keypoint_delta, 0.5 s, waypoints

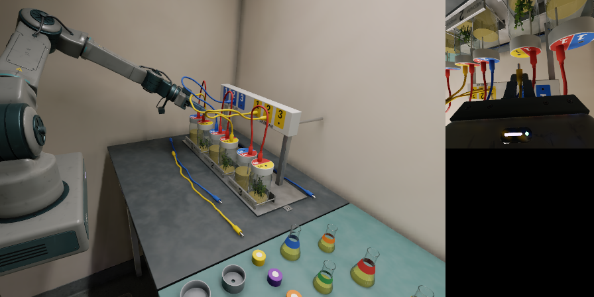R -62 295 964, 86 49 12, -15 1 99, 12. Base. Camera 495, 3 43 90, 100 -6 0

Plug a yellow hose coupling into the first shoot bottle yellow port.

R507507503499501514502501491 B500500500
